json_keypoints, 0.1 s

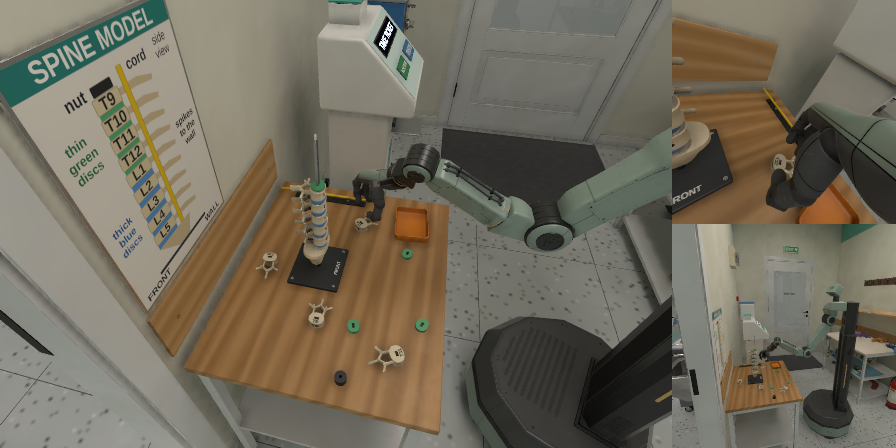R 716 227 117, 11 18 -98, 86 -50 1, 31, tips 22 22 131, 21 91 132, 8 52 89, -13 49 80. Base. Camera 319 886 825, 43 -57 -71, -80 -59 -1
{"arm": {"points": [702.4, 204.7, 234.5, 694.1, 239.4, 117.1, 737.9, 213.8, 117.5], "thumb": [21.5, 21.7, 130.8], "index": [21.4, 90.6, 132.2], "middle": [7.9, 52.4, 89.2], "ring": [-13.3, 48.6, 79.5]}, "base": [0.0, 0.0, 0.000]}

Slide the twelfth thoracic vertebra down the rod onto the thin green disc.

{"arm": {"points": [706.9, 181.8, 198.1, 693.5, 208.2, 79.1, 739.7, 187.5, 80.1], "thumb": [21.5, 21.6, 130.9], "index": [21.7, 90.7, 132.6], "middle": [7.9, 52.4, 89.0], "ring": [-13.3, 48.8, 79.1]}, "base": [-0.1, 0.0, 0.000]}
